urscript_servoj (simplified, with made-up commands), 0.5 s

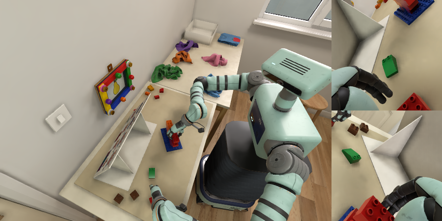R joints 82 26 -59 105 75 -108 98, 505 64 118, 0 0 -100, 93 38 0, 26, tips 13 20 104, 18 59 105, 4 60 105. L joints 42 69 -22 86 120 -79 -23, 553 356 61, 0 0 -100, -54 84 0, 42, tips 13 -12 104, 18 -66 105, 3 -66 105. Torso joints 166. Base. Camera 539 528 868, 4 -65 -76, -99 -14 6
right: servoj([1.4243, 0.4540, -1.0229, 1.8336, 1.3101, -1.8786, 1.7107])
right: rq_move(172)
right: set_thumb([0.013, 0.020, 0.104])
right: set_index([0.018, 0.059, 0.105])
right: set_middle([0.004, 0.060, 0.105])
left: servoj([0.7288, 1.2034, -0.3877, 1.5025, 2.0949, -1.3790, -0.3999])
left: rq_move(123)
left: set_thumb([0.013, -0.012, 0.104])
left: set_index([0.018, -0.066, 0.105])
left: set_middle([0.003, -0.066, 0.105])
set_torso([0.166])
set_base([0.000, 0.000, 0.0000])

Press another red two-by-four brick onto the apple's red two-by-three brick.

right: servoj([1.3835, 0.4468, -1.0485, 1.8273, 1.2477, -1.8458, 1.7046])
right: rq_move(218)
right: set_thumb([0.015, 0.041, 0.098])
right: set_index([0.017, 0.044, 0.101])
right: set_middle([0.004, 0.052, 0.103])
left: set_thumb([0.013, -0.011, 0.104])
left: set_middle([0.004, -0.067, 0.105])
set_base([0.000, 0.000, 0.0001])
